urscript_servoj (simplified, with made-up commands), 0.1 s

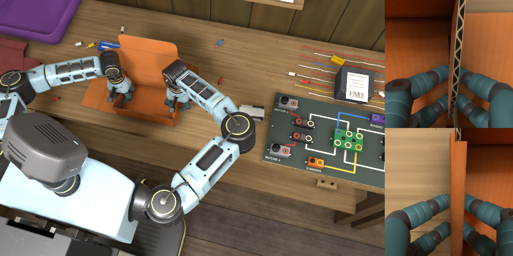R joints 91 35 -102 93 -90 79 147, 493 -133 40, 0 0 -100, -2 100 0, 3, tips 19 -3 127, 19 15 128, -19 16 128, -19 -3 128. L joints 75 30 -85 90 -103 87 150, 487 97 16, -1 1 -100, 0 100 1, 0, tips 18 7 129, 19 -5 129, -19 -1 128, -19 12 129. Torso joints 615. Base. Camera -64 -378 1181, 38 14 -91, 26 -96 -4
right: servoj([1.5830, 0.6097, -1.7750, 1.6277, -1.5777, 1.3729, 2.5688])
right: rq_move(249)
right: set_thumb([0.019, -0.003, 0.127])
right: set_index([0.019, 0.015, 0.128])
right: set_middle([-0.019, 0.016, 0.128])
right: set_ring([-0.019, -0.003, 0.128])
left: servoj([1.3055, 0.5153, -1.4921, 1.5703, -1.7959, 1.5252, 2.6228])
left: rq_move(255)
left: set_thumb([0.018, 0.007, 0.129])
left: set_index([0.019, -0.005, 0.129])
left: set_middle([-0.019, -0.001, 0.128])
left: set_ring([-0.019, 0.012, 0.129])
set_torso([0.615])
set_base([0.000, 0.000, 0.0000])

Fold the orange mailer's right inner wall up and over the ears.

right: servoj([1.5636, 0.5894, -1.7843, 1.6057, -1.5868, 1.3562, 2.5678])
right: rq_move(255)
right: set_thumb([0.019, 0.014, 0.118])
right: set_index([0.019, -0.012, 0.114])
right: set_middle([-0.019, -0.012, 0.113])
right: set_ring([-0.019, 0.026, 0.106])
left: servoj([1.2985, 0.5127, -1.4944, 1.5612, -1.7956, 1.5155, 2.6144])
left: rq_move(254)
left: set_thumb([0.018, -0.016, 0.115])
left: set_index([0.019, 0.030, 0.100])
left: set_middle([-0.019, 0.024, 0.110])
left: set_ring([-0.019, -0.018, 0.111])
set_torso([0.613])
set_base([0.000, 0.000, 0.0005])
